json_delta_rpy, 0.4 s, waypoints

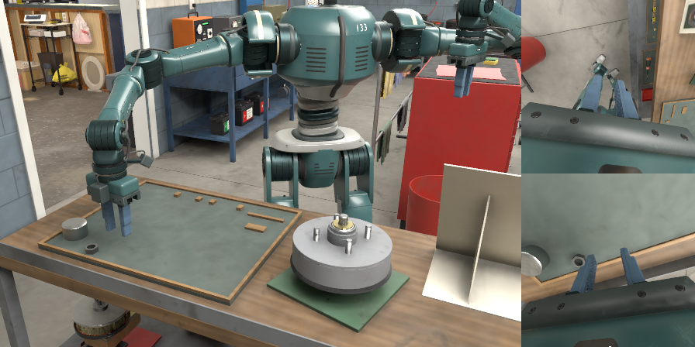R 445 -583 940, 1 0 -100, 67 74 1, 39. L 300 271 1169, 0 0 -100, 54 -84 0, 22. Base. Camera 1386 -431 1444, -91 16 -39, 17 99 0

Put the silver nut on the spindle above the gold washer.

{"right": {"position": {"x": -27.1, "y": -68.0, "z": -26.4}, "rotation": {"roll": -0.3, "pitch": 0.1, "yaw": -1.6}}, "left": {"position": {"x": -0.1, "y": 0.0, "z": 0.1}}, "base": {"forward": 0.1, "left": 0.1, "turn_left": 0.0}}
